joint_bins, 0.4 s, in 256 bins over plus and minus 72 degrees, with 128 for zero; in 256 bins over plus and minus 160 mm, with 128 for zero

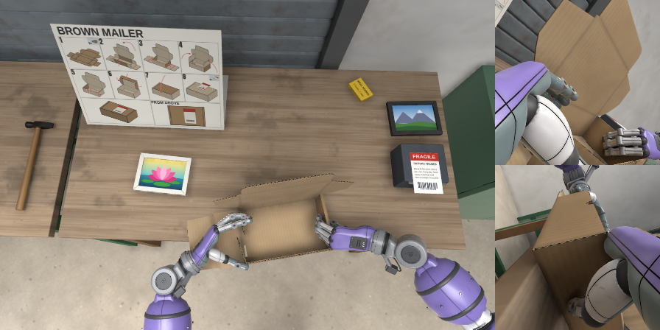R joints 71 47 -58 93 117 -35 -108, 557 -70 875, 59 41 -69, -25 91 33, 5, tips 11 36 122, 19 54 123, 4 57 123, -12 60 121. L joints 35 23 2 88 117 -59 -18, 509 141 920, -1 -99 -12, -94 6 -34, 96, tips 17 17 121, 21 -102 125, 5 -103 126, -6 -101 121. Torso joints 411. Base. Camera 444 138 1784, 30 0 -95, -1 -100 0

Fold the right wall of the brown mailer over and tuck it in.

139 134 109 140 106 148 156 0 128 128 128 128 128 128 128 128 128 128 128 128 128 128 128 128 128 128 128 255 128 128 128 128 128 128 128 128 128 128 128 128 128 128 128 128
